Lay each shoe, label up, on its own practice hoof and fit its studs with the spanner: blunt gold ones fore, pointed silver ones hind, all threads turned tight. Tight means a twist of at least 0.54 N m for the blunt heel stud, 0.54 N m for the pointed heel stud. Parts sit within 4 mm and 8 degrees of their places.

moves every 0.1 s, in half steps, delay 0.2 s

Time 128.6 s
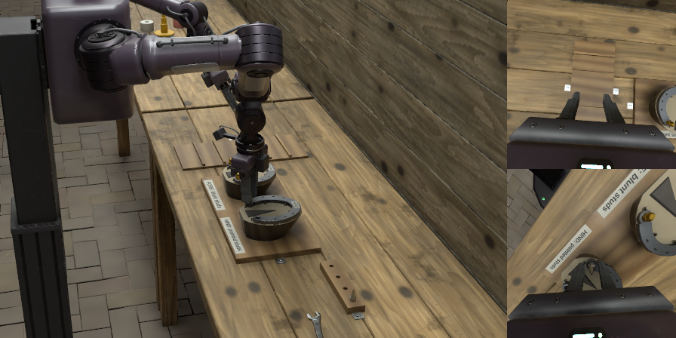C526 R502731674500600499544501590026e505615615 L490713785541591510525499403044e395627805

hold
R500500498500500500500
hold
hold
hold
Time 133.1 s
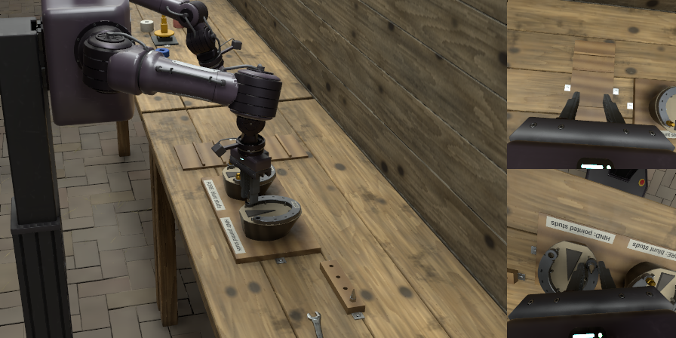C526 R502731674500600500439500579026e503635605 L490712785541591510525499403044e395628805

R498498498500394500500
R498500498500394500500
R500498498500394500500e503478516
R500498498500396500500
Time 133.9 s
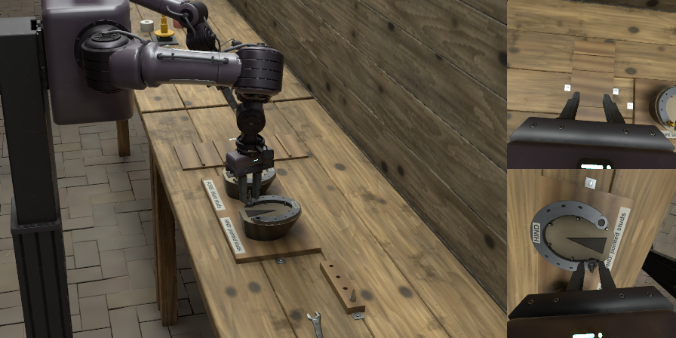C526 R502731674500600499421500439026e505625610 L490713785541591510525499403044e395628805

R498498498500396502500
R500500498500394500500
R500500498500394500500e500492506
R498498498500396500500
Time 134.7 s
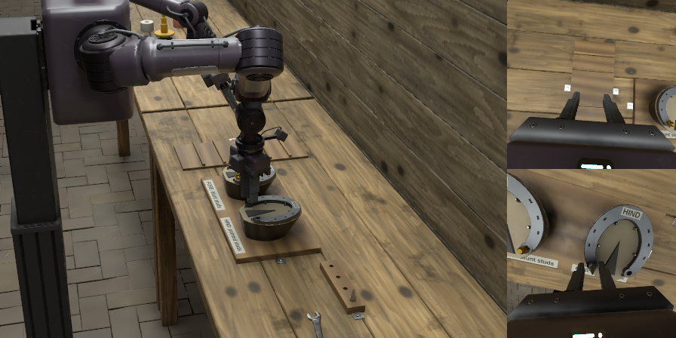C526 R502731674500600499564499423026e505617615 L490713785541591510525499403044e395628805

R500500498500394500500e502504496
R498500498500394500500
R498500496500394502500e500502502
R500498498500394502500e500508496
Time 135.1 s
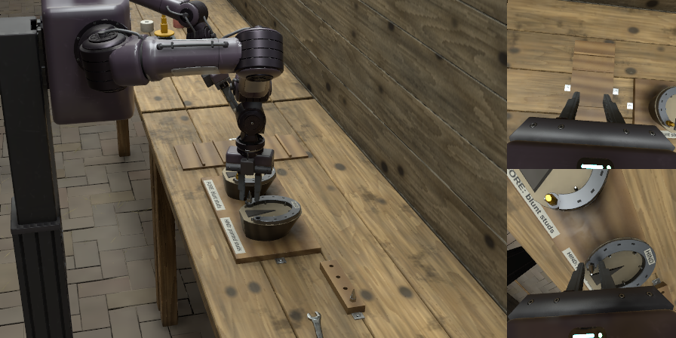C526 R502731674500600499600500494026e505617614 L490712785541591510525499403044e395628805

R498498498500396500500e500506500
R498498498500396500500
R498498498500402500500
R498500496500438500500
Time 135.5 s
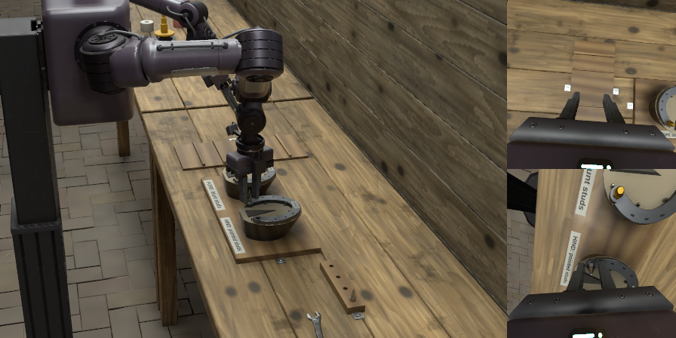C526 R502731674500600499574500567026e505617614 L490712785541591510525499403044e395628805

hold
hold
R500498498
R500498498500500500474
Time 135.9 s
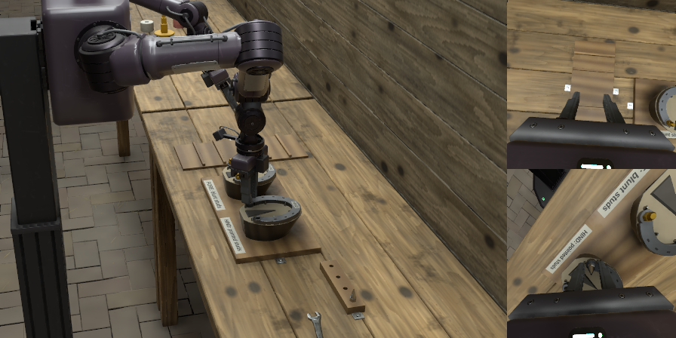C526 R502731674500600499544501590026e505614616 L490713785541591510525499403044e395628805

hold
hold
hold
hold
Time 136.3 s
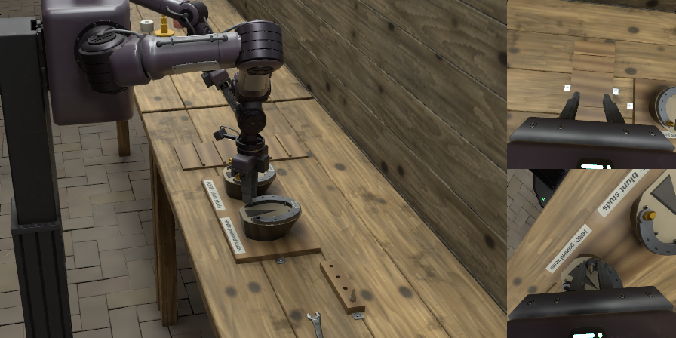C526 R502731674500600499544501590014e505614616 L490712785541591510525499403044e395628805

hold
R498500498502508500500
R498500498502544500500
R498500498500584500500
R498500498500602500500
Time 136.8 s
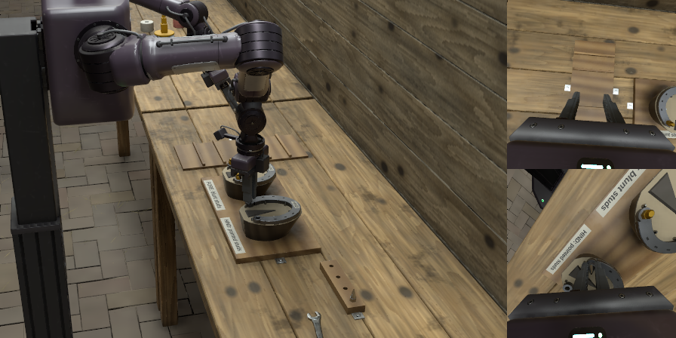C526 R502731674500600499551500586012e505615616 L490712785541591510525499403044e395628805

R498500498500606500500
R498500496500604498500
R498500496500604498500e499526490
R498500496500606500500
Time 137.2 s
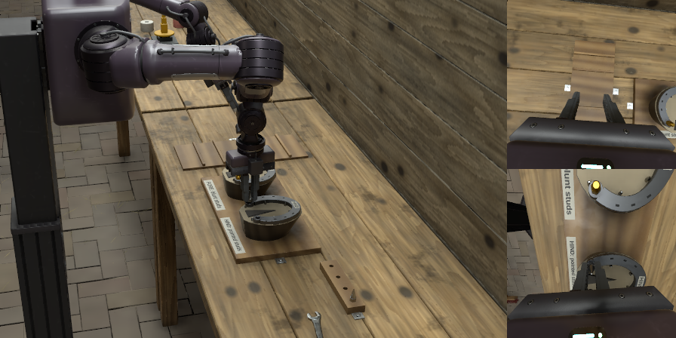C526 R502731674500600499596501527012e505621612 L490712785541591510525499403044e395628805

R498500498502606500500
R498500498500606498500
R498500498500606498500e498522498
R498500498502604500500
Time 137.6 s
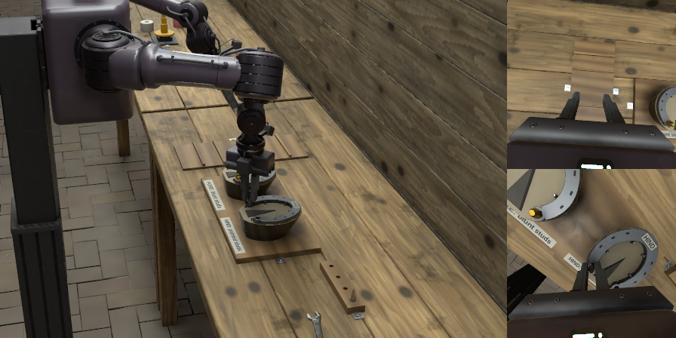C526 R502731674500600499586500450012e505626609 L490713785541591510525499403044e395628805

R498500498500606500500
R498500498500606498500
R498500498500604498500
R498500498500604500500e498518496
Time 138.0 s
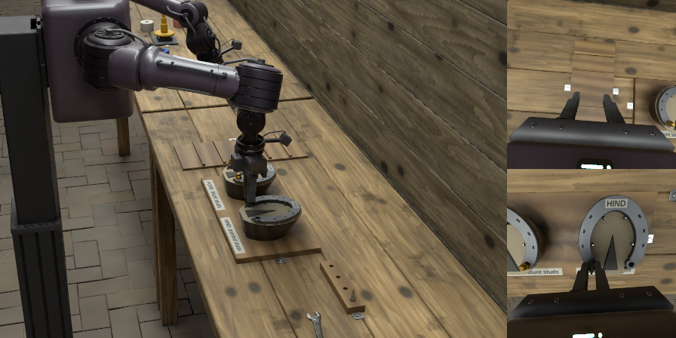C526 R502731674500600499523499403012e504632607 L490713785541591510525499403044e395627805

R498500498500606500500e502498502
R498500498500606498500e502496504
R498500498500606498500e500504500
R498500498502606500500e500498502
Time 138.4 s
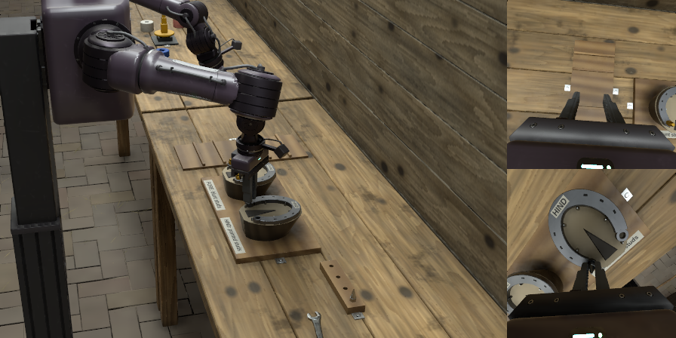C526 R502731674500600499446499416012e503635606 L490713785541591510525499403044e395628805

R498500498502604500500
R498500498500604500500e500502504
R498500498500606500500e502494506
R498500498500606498500
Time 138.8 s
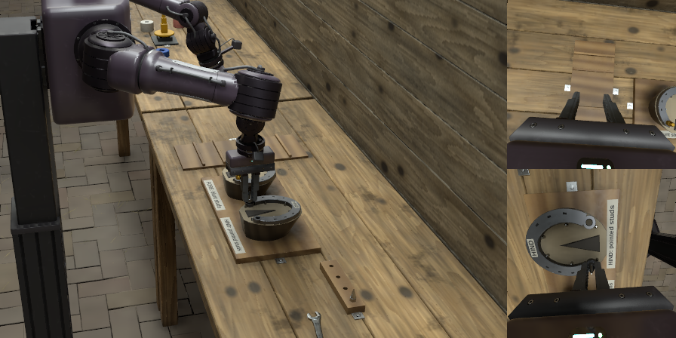C526 R502731674500600500402500480012e503635606 L490712785541591510525499403044e395628805

R498500498500606498500e500504500
R498500498500606500500e500500502
R498500498500598500500
R498500498500560500500
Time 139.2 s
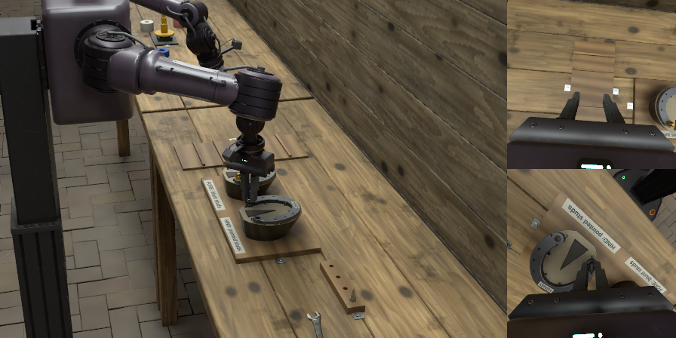C526 R502731674500600499418500557012e503635606 L490712785541591510525499403044e395628805

R498500498500522500500
hold
hold
R498500498502498500514
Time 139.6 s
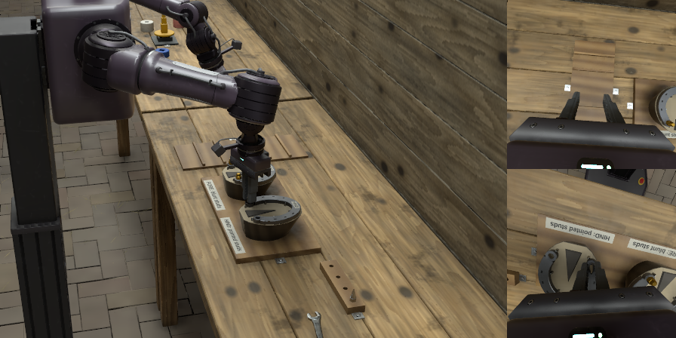C526 R502731674500600499445501583012e503637605 L490712785541591510525499403044e395627805

hold
R498500498500500500500
hold
hold
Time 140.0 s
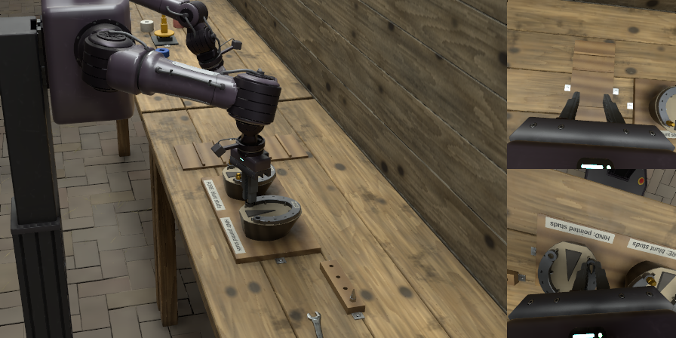C526 R502731674500600500444500583020e503637605 L490713785541591510525499403044e395627805

hold
R500498496500492500500
R500498496500456500500e504484506
R498498498500416500500
R498498498500398500500
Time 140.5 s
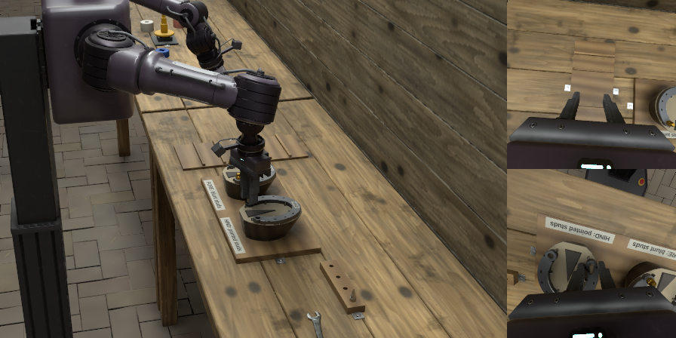C526 R502732674499600499442500582026e503637605 L490712785541591510525499403044e395627805

R498500498500394500500
R500500498500394500500e505474512
R498498498500396500500
R498498498500396500500
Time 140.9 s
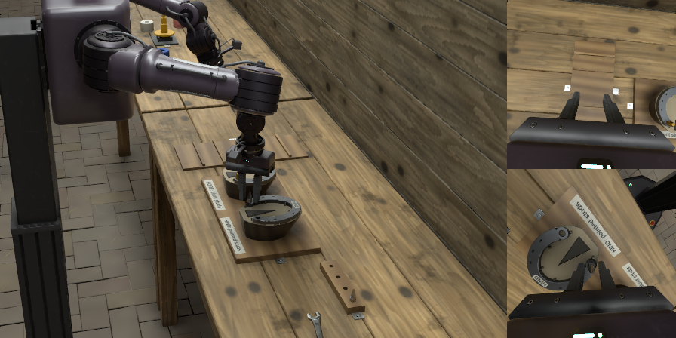C526 R502732674500600499403500524026e504632607 L490712785541591510525499403044e395628805

R498498496500394502500e503474512
R498498496500394502500
R500498498500394500500
R498500498500394500500e501478518
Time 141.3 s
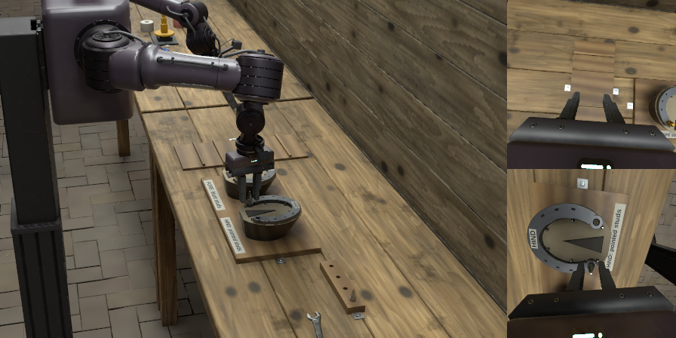C526 R502732674500600499415499447026e505627609 L490713785541591510525499403044e395628805

R498500498500394500500 Le508496501
R498498498500396502500
R500498498500396502500
R500500496502394500500e500494502
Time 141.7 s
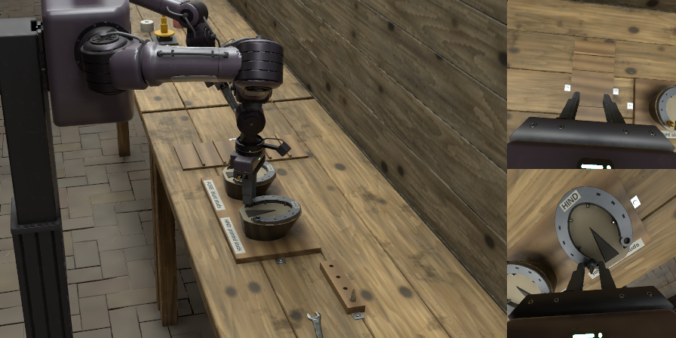C526 R502732674500600499480499402026e505621613 L490713785541591510525499403044e395628805

R498498496502394500500
R498500496500394500500e500500502
R498500498500394500500
R500498498500396502500e500504500
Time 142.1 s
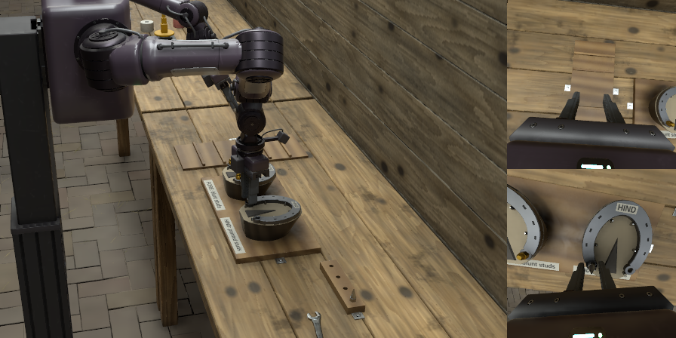C526 R502731674500600500557500418026e505617614 L490712785541590510525499403044e395627805

R500496498500396500500
R498500496500394500500e500504502
R498500498500394500500
R498500498500394502500e500506502
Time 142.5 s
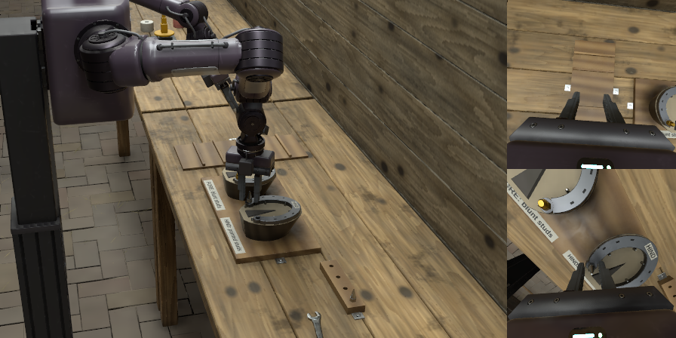C526 R502731674500600499599500483026e505617615 L490713785541591510525499403044e395628805

R500498498500394502500e502510496
R498498496500396500500e502508494
R500500496500402500500
R498500498500438500500
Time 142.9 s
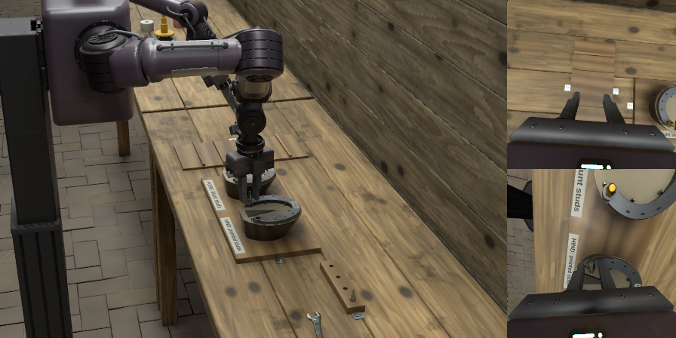C526 R502731674499600499580501560026e505618614 L490712785541591510525499403044e395627805

hold
hold
hold
R498500496500500500474
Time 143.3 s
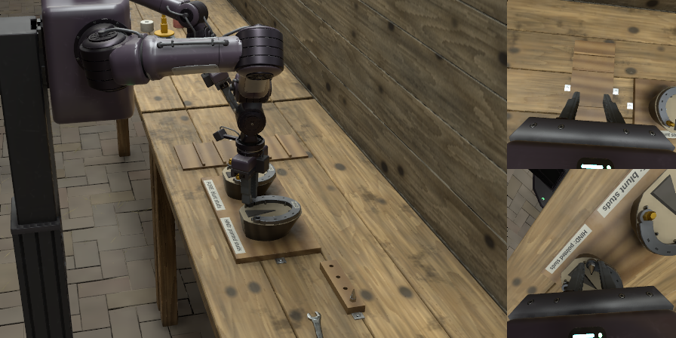C526 R502731674500600499544501590026e505616615 L490713785541591510525499403044e395627805

hold
hold
hold
hold
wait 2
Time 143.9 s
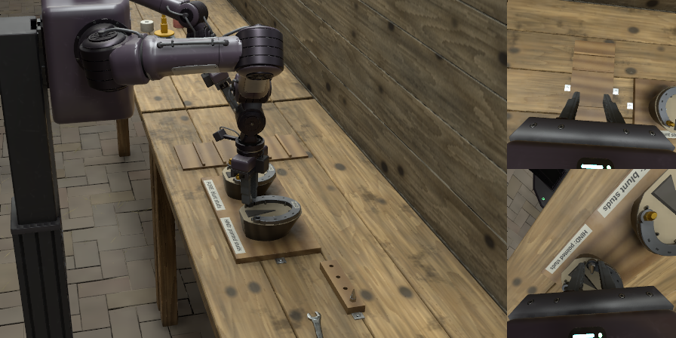C526 R502732674500600499544501590019e505616615 L490712785541591510525499403044e395627805

hold
R500498498500508500500
R500498498500542500500
R500498498502580500500
R498498496502596500500
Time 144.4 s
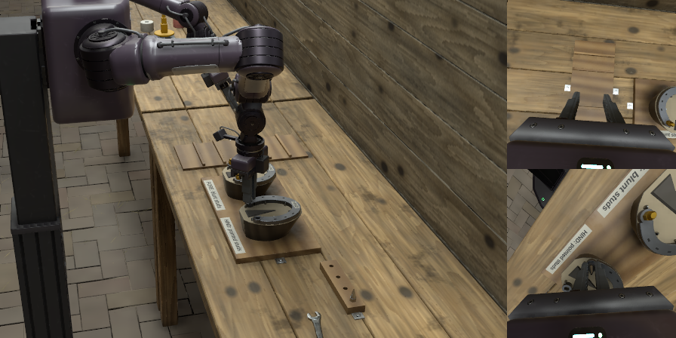C526 R502732674500600499546501589012e505617615 L490712785541591510525499403044e395627805

R498498496500598498500
R498500498500600498500
R498500498500600500500
R498498498500598500500
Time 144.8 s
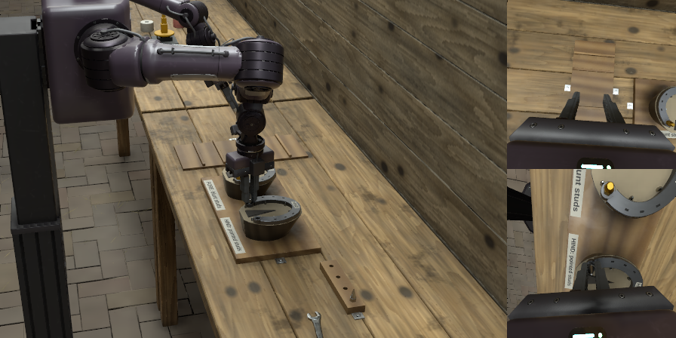C526 R502732674500600499591500541012e505622611 L490712785541591510525499403044e395627805

R498498498500598498500e499518492
R498498498500600498500
R498498498500600500500
R498498498502600500500
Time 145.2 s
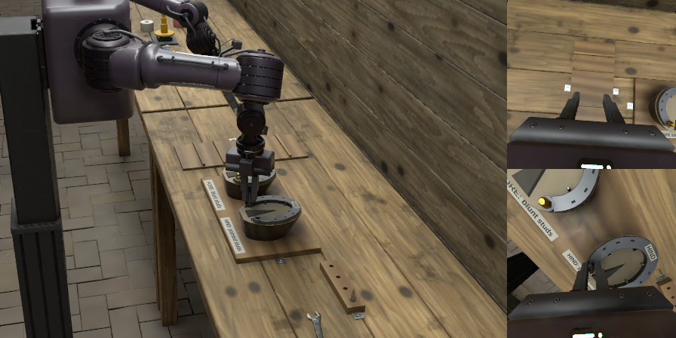C526 R502732674500600499594500467012e505628609 L490713785541591510525499403044e395628805

R498500498500598498500
R498498498500598498500
R498498498500600500500e496518498
R498500498500600500500e498510498
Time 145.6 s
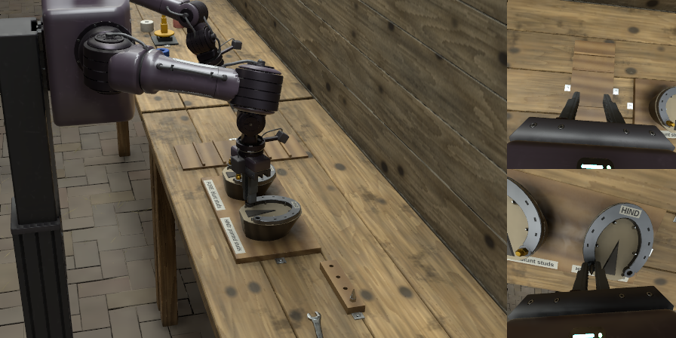C526 R503732674500600499554500416012e504633607 L490712785541591510525499403044e395628805

R496500498500600498500e502494502
R496498496500600498500
R496498498500598500500e500502502
R498498498502598500500e500498504
